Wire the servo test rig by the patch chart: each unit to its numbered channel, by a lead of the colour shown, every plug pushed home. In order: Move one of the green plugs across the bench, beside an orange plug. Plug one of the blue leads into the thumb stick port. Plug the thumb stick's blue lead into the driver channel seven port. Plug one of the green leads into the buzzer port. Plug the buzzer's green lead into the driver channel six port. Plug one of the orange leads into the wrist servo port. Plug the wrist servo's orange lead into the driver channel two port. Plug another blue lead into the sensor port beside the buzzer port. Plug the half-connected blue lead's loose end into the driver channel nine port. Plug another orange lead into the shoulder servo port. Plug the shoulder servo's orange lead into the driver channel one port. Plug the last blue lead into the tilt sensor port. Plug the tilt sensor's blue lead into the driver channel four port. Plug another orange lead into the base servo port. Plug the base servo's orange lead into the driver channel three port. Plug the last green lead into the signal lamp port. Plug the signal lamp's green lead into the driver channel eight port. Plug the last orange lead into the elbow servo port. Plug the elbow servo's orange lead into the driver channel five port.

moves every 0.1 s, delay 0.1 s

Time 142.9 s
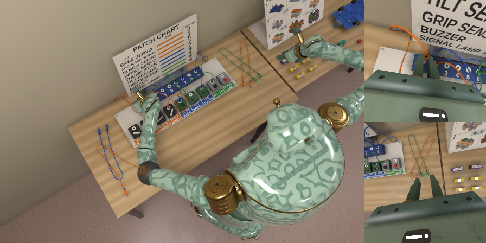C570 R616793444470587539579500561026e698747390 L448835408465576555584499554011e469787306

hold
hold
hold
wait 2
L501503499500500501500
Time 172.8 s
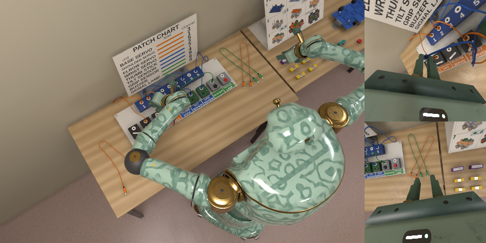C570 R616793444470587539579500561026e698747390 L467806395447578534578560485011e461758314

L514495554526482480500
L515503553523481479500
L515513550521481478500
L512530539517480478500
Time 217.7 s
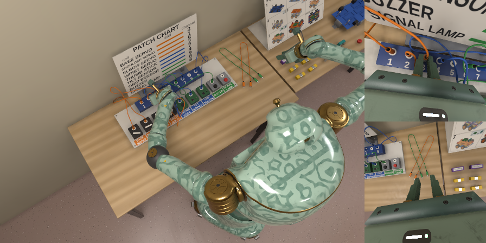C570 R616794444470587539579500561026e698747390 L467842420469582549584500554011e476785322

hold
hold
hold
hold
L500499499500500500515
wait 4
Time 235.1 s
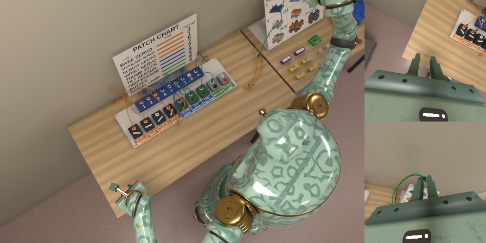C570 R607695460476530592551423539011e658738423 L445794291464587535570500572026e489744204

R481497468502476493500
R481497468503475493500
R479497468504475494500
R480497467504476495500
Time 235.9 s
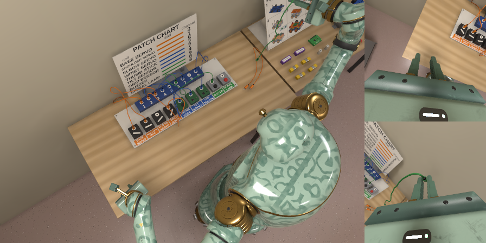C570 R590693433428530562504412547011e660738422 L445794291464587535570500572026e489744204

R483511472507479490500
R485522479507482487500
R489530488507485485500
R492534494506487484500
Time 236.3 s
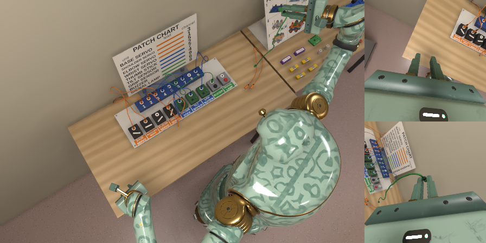C570 R583700423419538544476409535011e661739421 L445794291464587535570500571026e489744204

R494537499505489483500
R496537502505490483500
R498537503505489484500
R499536503505489485500
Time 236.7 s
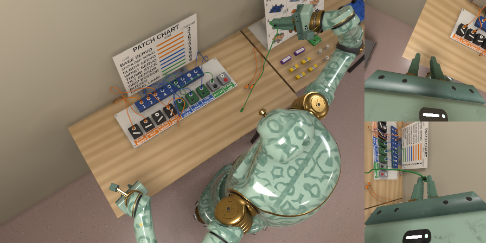C570 R580716422424555535450416522011e666742418 L445794291464587535570500571026e489744204

R500531502504490487500
R500525501503492489500
R500514501
R500505501500499498500
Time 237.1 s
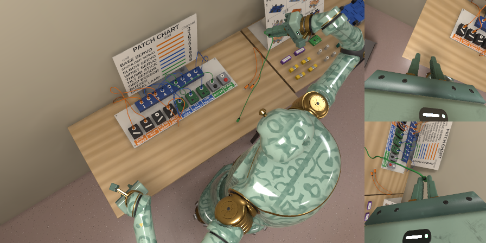C570 R580728423431566528433426510011e669743416 L445794291464587535570500572026e489744204

hold
hold
hold
hold
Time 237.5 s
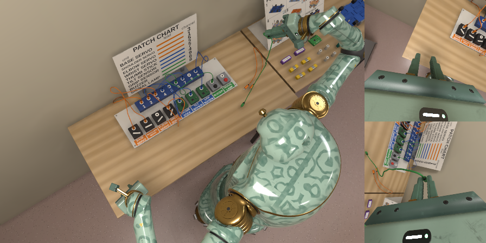C570 R580728424431567528433427510011e669743416 L445794291464587535570500572026e489744204

hold
hold
hold
hold
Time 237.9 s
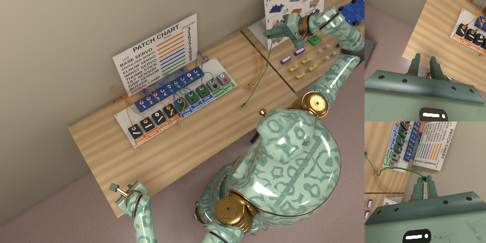C570 R580728424431567528433426510011e669743416 L445794291464587535570500572026e489744204

hold
hold
R508502507496507501500e503504499
R517505516492516502500e509506492
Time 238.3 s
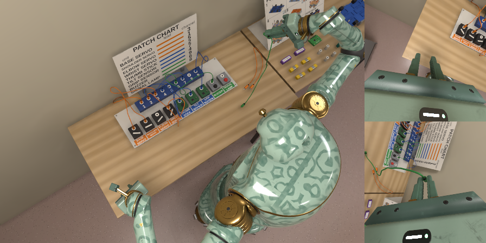C570 R580729424431567528433426511011e669743416 L445794291464587535570500572026e489744204

R527508525488525503500
R535511532485531504500
R539510535484534505500
R539510535485535505500
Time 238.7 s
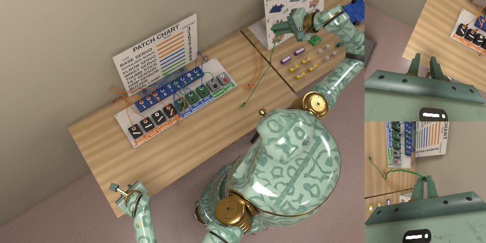C570 R593732435440569540450429549011e677745407 L445794291464586535570500571026e489744204

R538517534486535504500
R537526531486534502500e513499482
R535535527486533499500
R531543524485532496500
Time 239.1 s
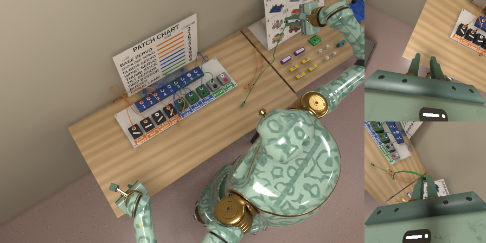C570 R609741449459576550487441580011e683744399 L445794291464586535570500571026e489744204

R528549520485530494500
R526551517487529493500e501493498
R524552516490530493500
R519553515492530494500
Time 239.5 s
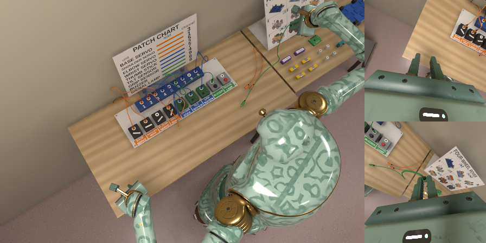C570 R620762458487588545522458588011e684741398 L445794291464586535570500571026e489744204

R507554514495528497500
R492553512498524500500e485502521
R470544505501518503500
R452534498503512507500
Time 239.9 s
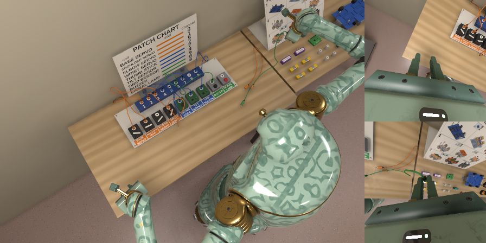C570 R621784463506591540553463576011e678740406 L445794291464587535570500571026e489744204

R441525492504506511500
R437520490504503514500
R436516487503501516500
R435515484502501517500
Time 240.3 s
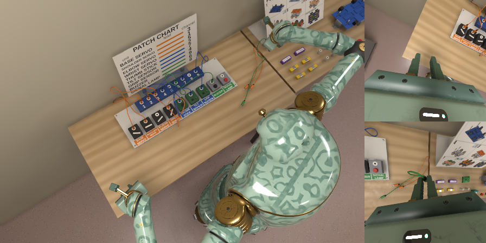C570 R597794461496589545566469568011e667745417 L445794291464587535570500572026e489744204

R436515479502501518500
R438516477501501518500
R442522476500502517500
R449530477500504516500
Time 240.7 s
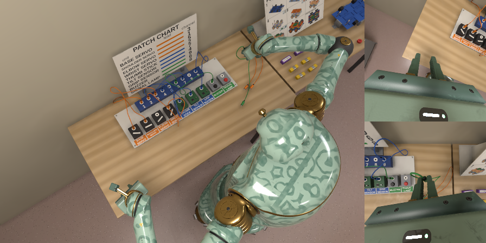C570 R571801453475584548574485565011e655752426 L445794291464587535570500572026e489744204

R462541482500506513500e472519512
R474550487500507511500e476523507
R486552493502506508500e482524503
R495551495503504505500
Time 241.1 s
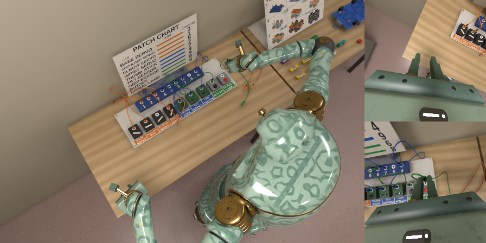C570 R556820447466579551582499557011e644762430 L445794291464587535570500572026e489744204

R499540497503502503500
R501528497502501502500
R501515498
hold
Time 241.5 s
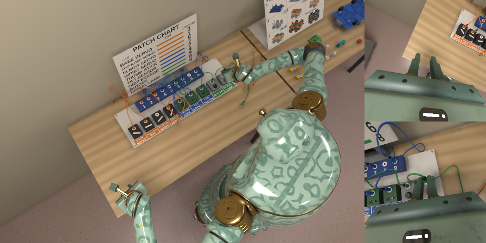C570 R556835447465576555584500554011e641768429 L445794291464587535570500571026e489744204

hold
hold
hold
hold
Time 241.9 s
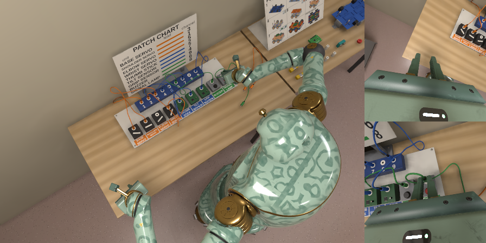C570 R556836447465576555584500554011e641768429 L445794291464587535570500572026e489744204

hold
R496503505501500501500
R493506509
R495507507
R499507502
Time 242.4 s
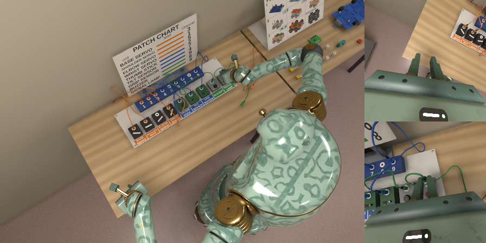C570 R554838449464575556584500554011e640769429 L445794291464587535570500572026e489744204

R503504496
R505501492
R506500491
R506500492
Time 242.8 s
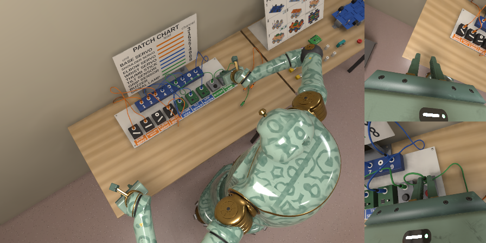C570 R555839447464575556584500554011e641770429 L445794291464587535570500572026e489744204

R505500494
R503500496
R500499501
R497499505
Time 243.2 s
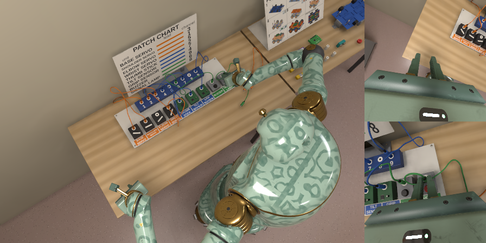C570 R557839445464575556584500554011e641770428 L445794291464587535570500572026e489744204

R496499505
R497501503
R499504502
R500508500
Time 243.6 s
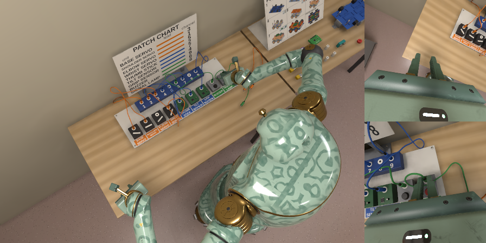C570 R555839447464575556584500554011e640770429 L445794291464587535570500571026e489744204

R501511500
R501514500
R500513500
hold
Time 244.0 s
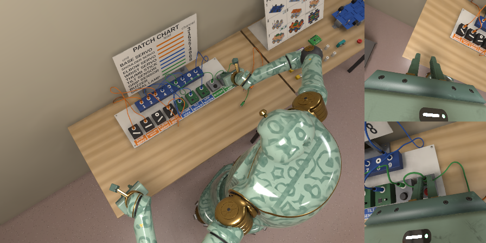C570 R555842447464574557584500554011e640771428 L445794291464586535570500571026e489744204

hold
R500502500
R500499500
R500498500499500500500
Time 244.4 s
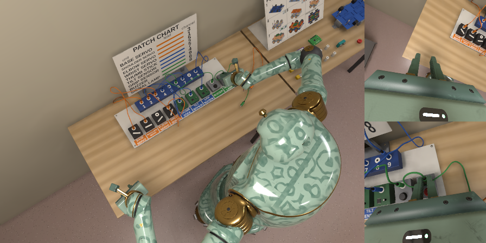C570 R555842447464575556584500554011e640771428 L445794291464587535570500572026e489744204

hold
hold
R500498499500500500515
hold
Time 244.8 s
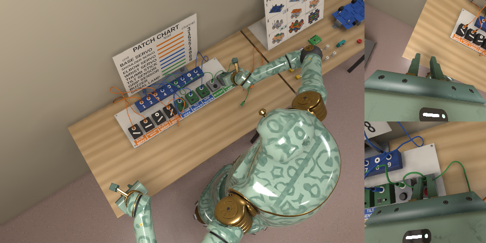C570 R555842447464575556584500554016e640771428 L445794291464587535570500572026e489744204

hold
R500500500
R502495497
R506486491
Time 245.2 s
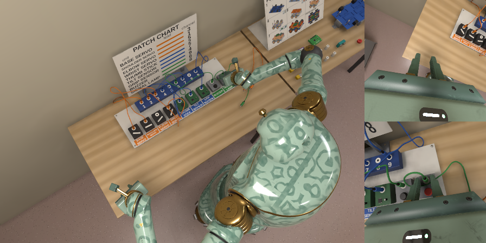C570 R556841447464575556584500554026e641771428 L445794291464587535570500572026e489744204

R513476484497501499500
R519471476489502497500
R522474474480506497500
R521481476471512498500
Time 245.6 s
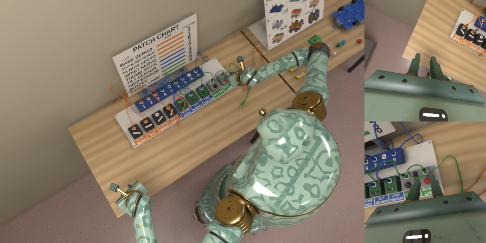C570 R563830438468583545586506550026e648763428 L445794291464586535570500571026e489744204

R520489477465516499500
R519494477463519499500
R519498478463520499500
R518501479464521499500
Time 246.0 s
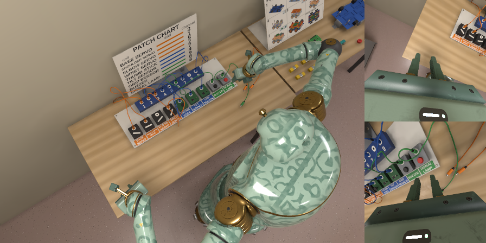C570 R571827428475597505595524519026e655755426 L445794291464586535570500571026e489744204

R518504479465522499500
R517508480465523498500
R517512481466524497500
R515515483467524497500
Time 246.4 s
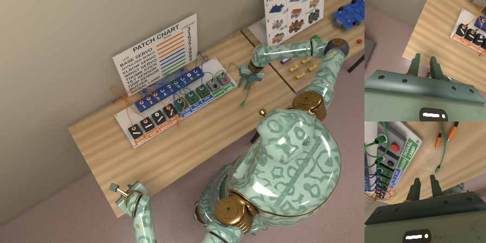C570 R578830419472590465595520475026e659753424 L445794291464586535570500571026e489744204

R512518485470523498500
R509521487474520499500
R506520490480515501500
R503517494486509503500
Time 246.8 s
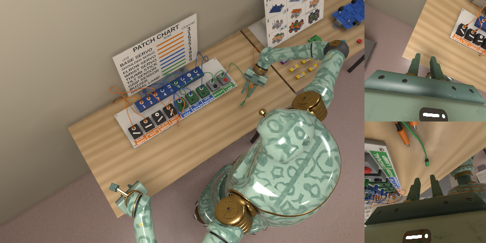C570 R582838414459572443583503444026e658756423 L445794291464587535570500571026e489744204

R501511497491505503500
R501505499
hold
hold
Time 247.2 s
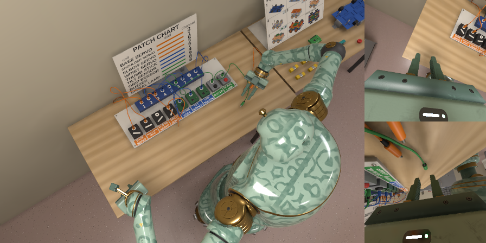C570 R582841413455566440580500440026e657759424 L445794291464586535570500572026e489744204

hold
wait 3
R498506495
R496514491500499500500
R497519491
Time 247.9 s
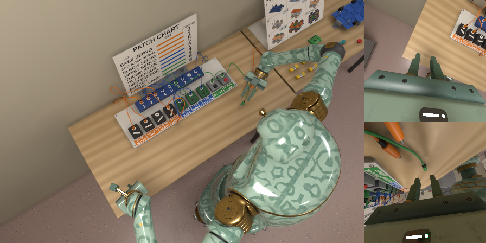C570 R581844411455566439581500441026e656760424 L445794291464586535570500572026e489744204

R498521494e489510504
R499518496500500499500
R499512497
hold
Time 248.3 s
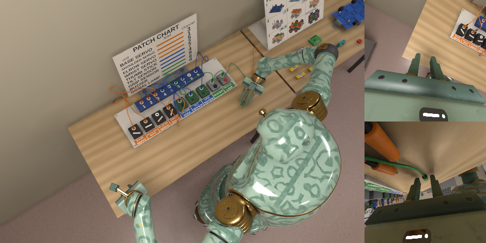C570 R580851409456566439581500441025e653764425 L445794291464587535570500571026e489744204

hold
hold
R500501499500500500474
R500500499
R501500498
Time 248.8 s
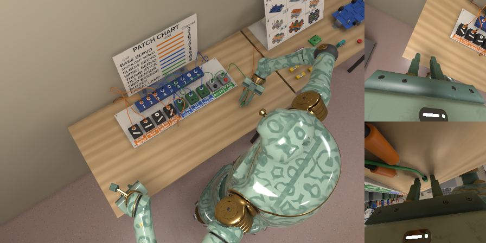C570 R580851409455565439581501441011e653764425 L445794291464587535570500572026e489744204

hold
hold
hold
R500488500501499499500
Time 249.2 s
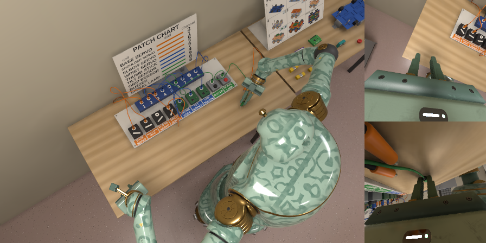C570 R580851409455566439581500441011e653764425 L445794291464587535570500571026e489744204

R499474501504497499500
R495461503508492501500
R490453505512488504500
R484451508516484507500
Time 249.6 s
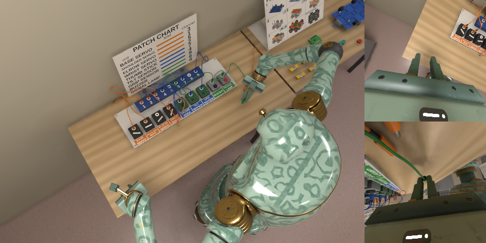C570 R579839410460571442585505448011e657756424 L445794291464586535570500572026e489744204

R480452511519482509500
R476454513521483510500
R472456513522484511500
R468458514523484512500
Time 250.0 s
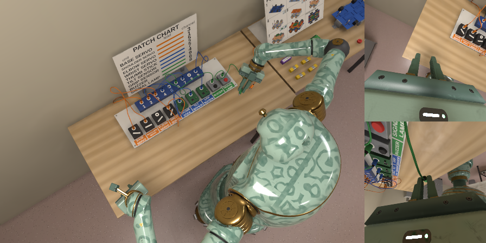C570 R570819415463582456593529475011e658752424 L445794291464587535570500572026e489744204

R465459515524485512500
R462462515525487511500
R459465516525488511500
R455470520526490510500
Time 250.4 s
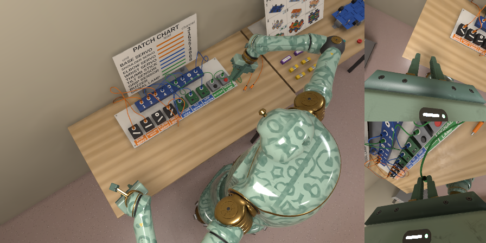C570 R555802421456587478588546509011e650753428 L445794291464587535570500572026e489744204

R452477523525492508500
R450489527525494506500e458505513
R450502529524496504500e455508510
R452514530523498500500
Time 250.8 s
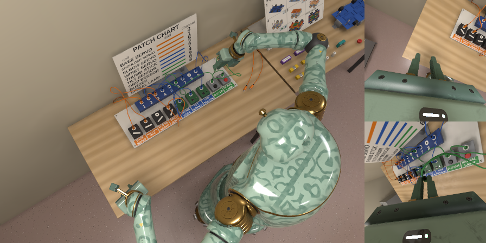C570 R535795432449586505581546537011e632756434 L445794291464587535570500572026e489744204

R455523529523500498500
R462532525523501496500
R468540521523501493500
R478547515522500491500
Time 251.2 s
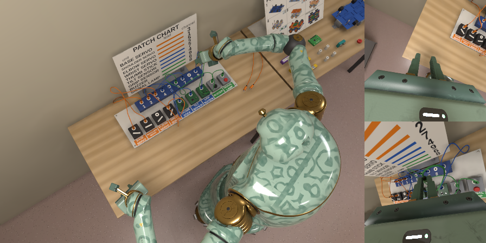C570 R516805444453582532582528549011e611764434 L445794291464587535570500572026e489744204

R488552509520499490500
R496552504516498491500
R500548501511499494500e486520491
R502539499506500497500
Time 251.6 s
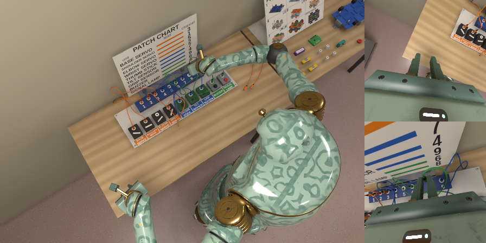C570 R511825448463577552584503555011e601773430 L445794291464587535570500572026e489744204

R503529499
R503516499
hold
hold
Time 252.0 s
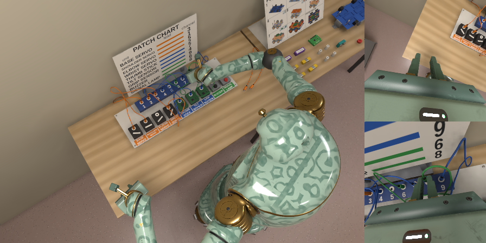C570 R511835448464575555584500554011e600777428 L445794291464587535570500571026e489744204

hold
hold
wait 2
R501504501
R502507501501500500500
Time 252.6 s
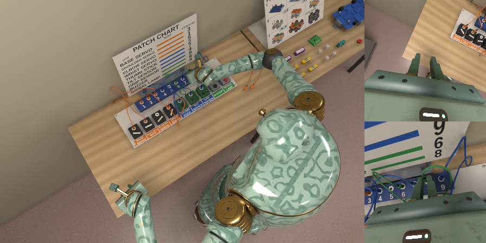C570 R511836448464576555584500554011e600777428 L445794291464587535570500572026e489744204

R502509500
R501509500
R500509500
R500509500
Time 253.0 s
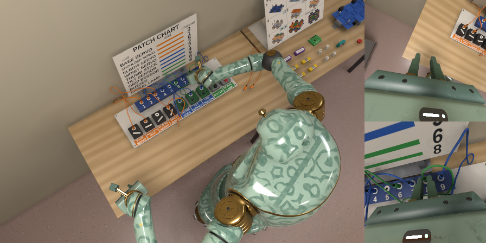C570 R512840448464575556584500554011e600779427 L445794291464587535570500572026e489744204

R501511500
R501513500
R501512500
hold
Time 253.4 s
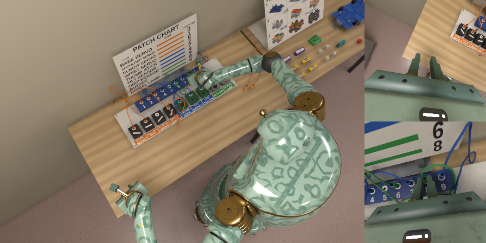C570 R512842448464574557584500554011e600780427 L445794291464586535570500571026e489744204

hold
R501503500
R501500500
R501499500
hold
